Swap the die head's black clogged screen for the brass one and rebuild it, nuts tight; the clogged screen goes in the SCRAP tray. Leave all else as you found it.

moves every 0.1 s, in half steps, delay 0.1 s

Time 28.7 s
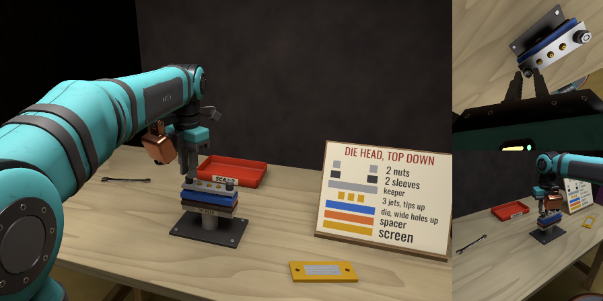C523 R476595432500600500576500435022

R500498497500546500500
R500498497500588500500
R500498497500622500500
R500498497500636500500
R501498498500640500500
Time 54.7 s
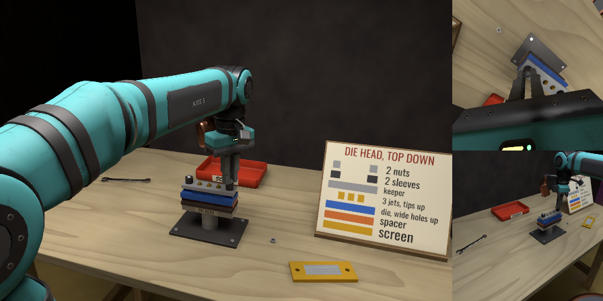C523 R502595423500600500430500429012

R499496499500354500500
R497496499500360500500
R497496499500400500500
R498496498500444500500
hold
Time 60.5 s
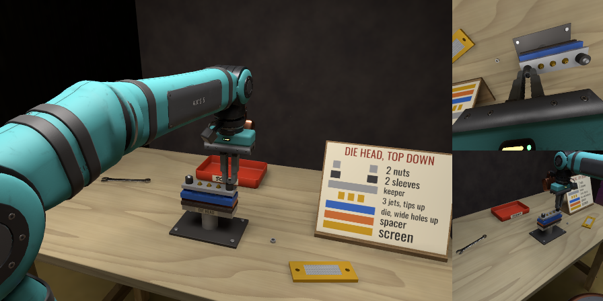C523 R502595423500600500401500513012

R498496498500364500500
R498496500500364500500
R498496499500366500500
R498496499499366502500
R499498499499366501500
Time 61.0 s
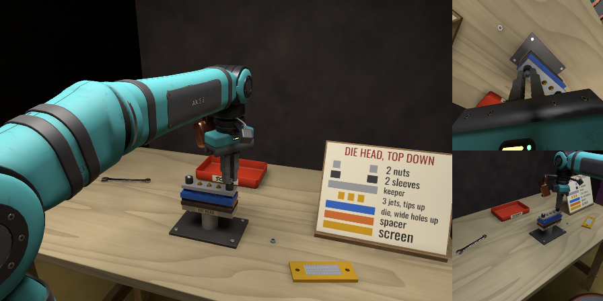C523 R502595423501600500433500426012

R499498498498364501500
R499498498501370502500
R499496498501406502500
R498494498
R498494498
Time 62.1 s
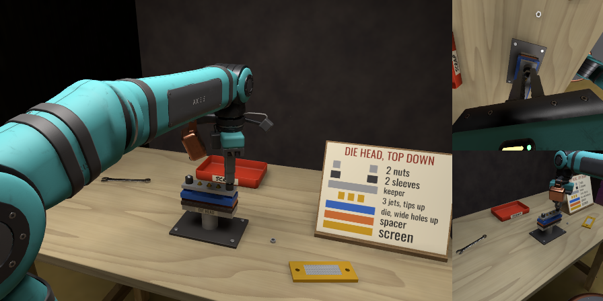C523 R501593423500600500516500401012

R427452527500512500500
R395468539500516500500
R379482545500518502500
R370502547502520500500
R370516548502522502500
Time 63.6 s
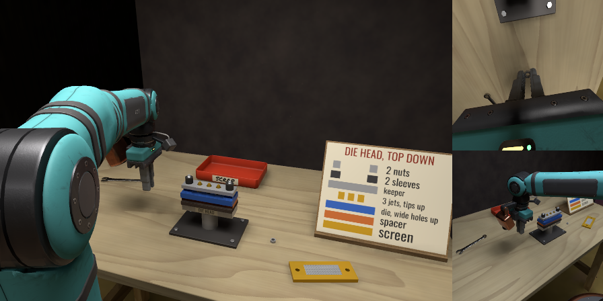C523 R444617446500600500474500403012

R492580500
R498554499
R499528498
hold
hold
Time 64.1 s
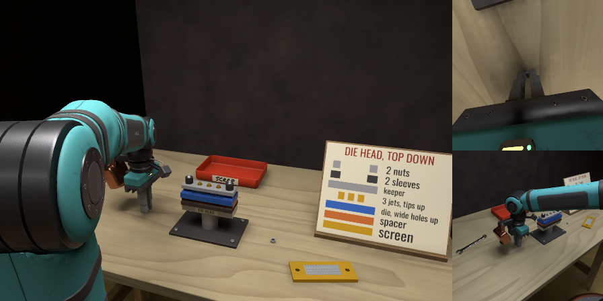C523 R442631446500600500470500405012

hold
hold
R499498498500500500514
hold
hold
hold
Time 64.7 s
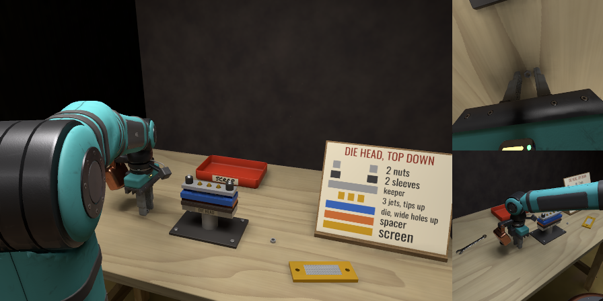C523 R442631446500600500470500405026

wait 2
R501474497500500500540
R503448497500500500540
R511414494500500500525
R520392491
R537380484
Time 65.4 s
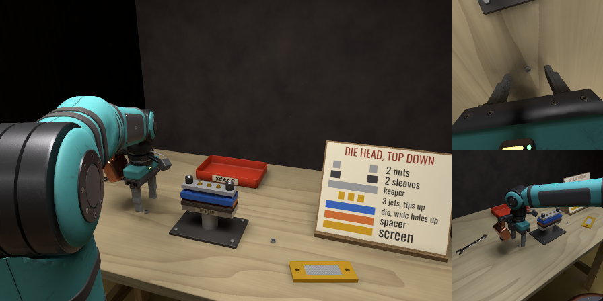C523 R443621446500600500470500405072

R552378477
R572388469
R587400464
R602420457
R613436453
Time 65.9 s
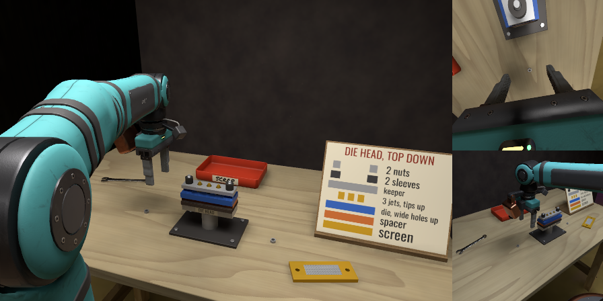C523 R458598440500600500470500405072

R620454449
R624468448
R620488449
R609506453
R581526464
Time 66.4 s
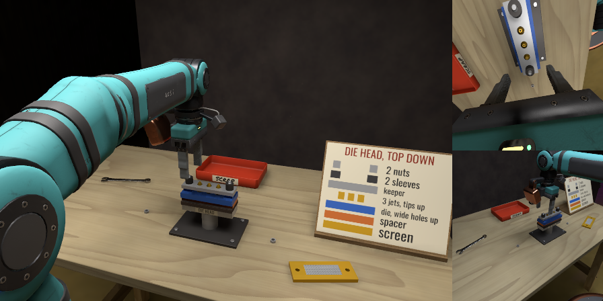C523 R482593430499600500470500405072

R552542477
R524556490
R511566494
R503558497
R499546498502502499500
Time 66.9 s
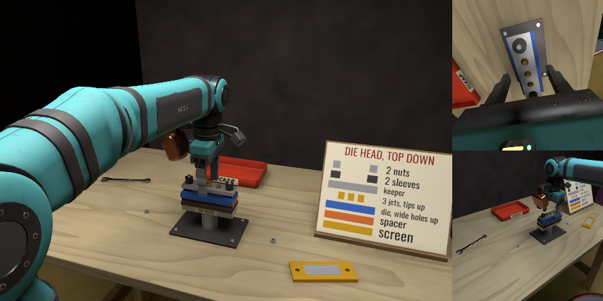C523 R489604427500600499470499405072

R499526498
hold
hold
hold
hold
R499498498500500500460
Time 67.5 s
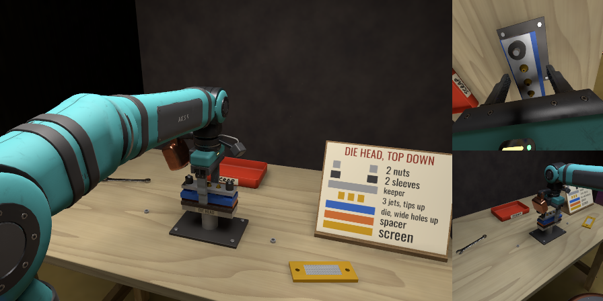C523 R489607427500600500469500405072

R499498498500500500460
R499498498500500500460
R499498498500500500490
R499498498500500500490
R499498498500500500490
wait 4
R499484498
R499468498
R499448498
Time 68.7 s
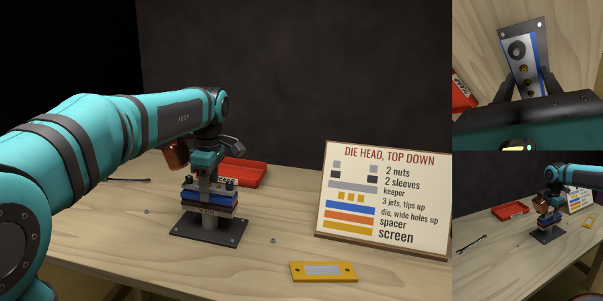C523 R489607427500600500469500405052

R499432498
R499428498
R499426498
R501438504
R504450511
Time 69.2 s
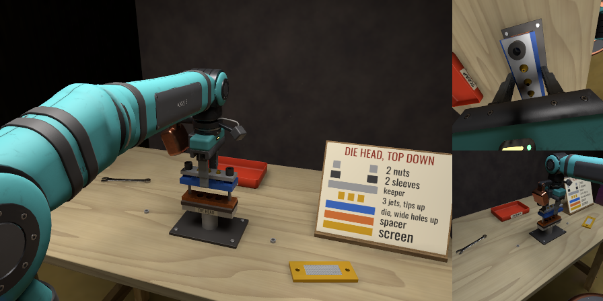C523 R489594427500600500469500405052

R509470528
R516484547
R522498568
R528510584500498500500
R528528592
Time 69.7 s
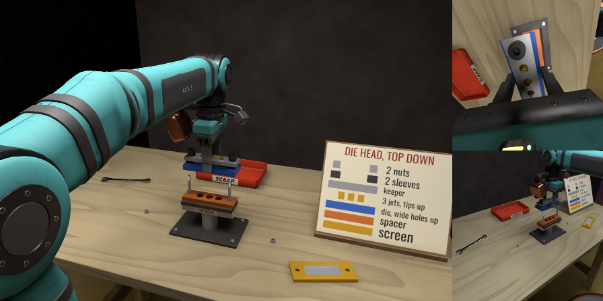C523 R492590436500600500469500405052

R529544594
R528560586
R524572576
R520586563
R516594550
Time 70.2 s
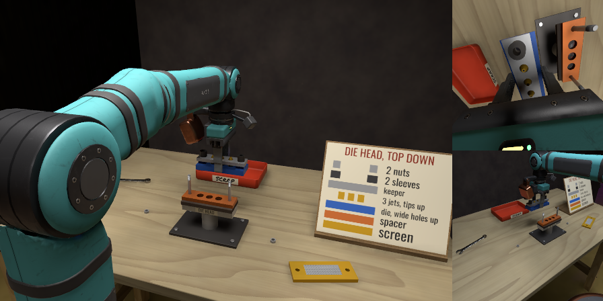C523 R498602454500600499470499405052

R512600536
R508598525
R502590514
R500576506
R498558501
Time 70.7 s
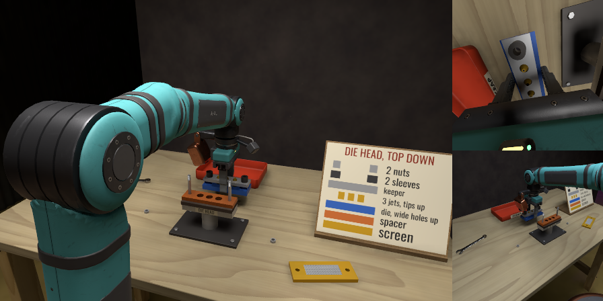C523 R500623462500600500470500405052

R499540498
R499520496
hold
hold
hold
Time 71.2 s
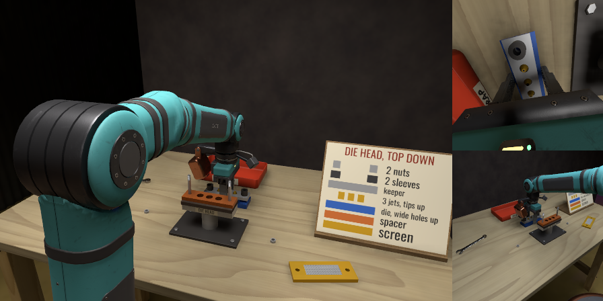C523 R500631462500600500470500405052

hold
R497498499500500500520
hold
hold
R499498498
hold
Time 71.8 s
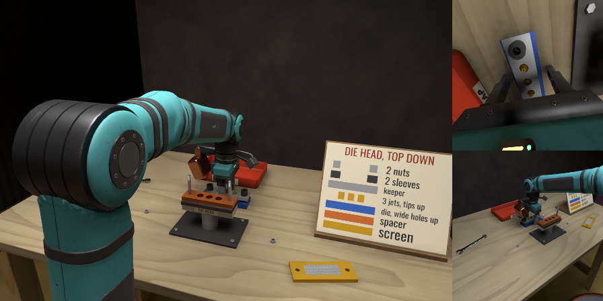C523 R500631462500600500470500405072

hold
R499472498500500500488
R497444499
R496406493
R492386482
R482380455
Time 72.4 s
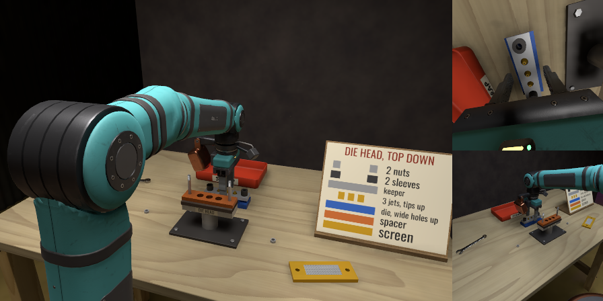C523 R500619461500600500470500405060

R471388428
R458410400
R452436381
R447468374
R450494375
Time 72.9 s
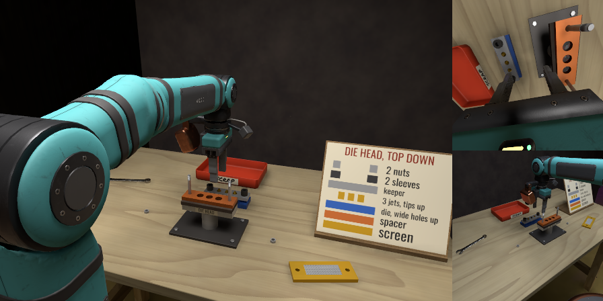C523 R492602442500600500470500405060

R460518401
R472534431
R485542465
R493538483
R498524494
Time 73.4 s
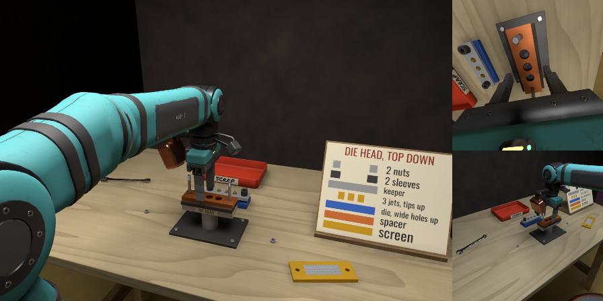C523 R486608428500600500470500405060

hold
R501502497
hold
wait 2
R499498498500500500460
R499498498500500500460
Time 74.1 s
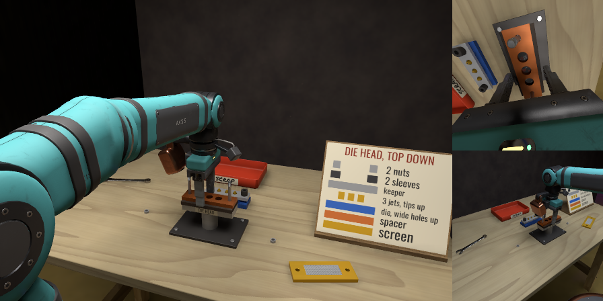C523 R486610428500600500470500405060

R499498498500500500460
R499498498500500500490
R499498498500500500490
R499498498500500500490
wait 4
R499476498
R499454498
R499430498
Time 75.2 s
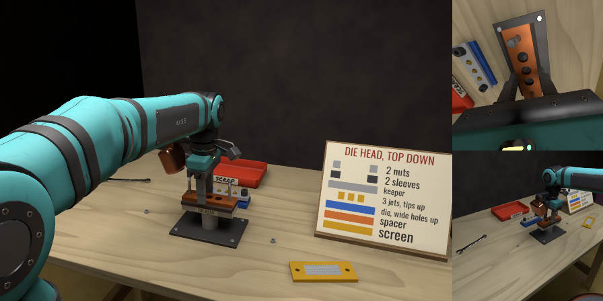C523 R486609428500600499470499405040

R499416498
R499414498
R498418494
R494436481
R488454462
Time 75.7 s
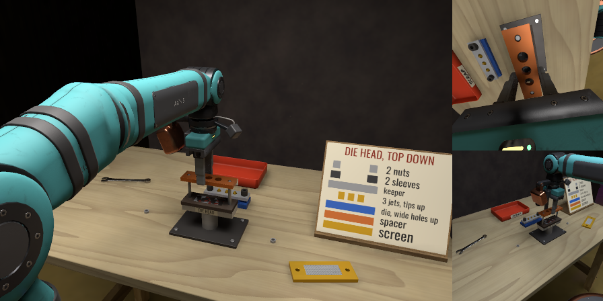C523 R486593428500600500470500405040

R478486431
R470514407
R467548395
R468570399
R472592412
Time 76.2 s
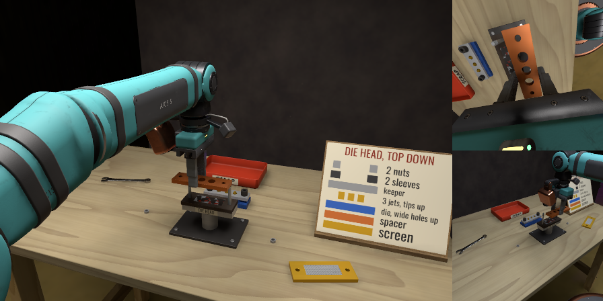C523 R481595413500600500470500405040

R476606426
R482616443
R486620456
R491612471
R495596483
